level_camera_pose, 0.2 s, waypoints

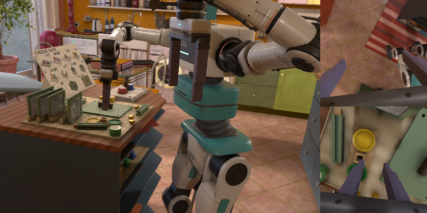R -215 420 1222, -5 100 -3, -4 3 100, 43. L 69 185 706, 0 100 0, -35 0 94, 128. Base. Camera 1356, 2 32 95, 100 -5 0
R446605555495600497496503600043 L517546426500600500465500594128 B500500500

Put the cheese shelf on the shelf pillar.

R446605548499600499503501600043
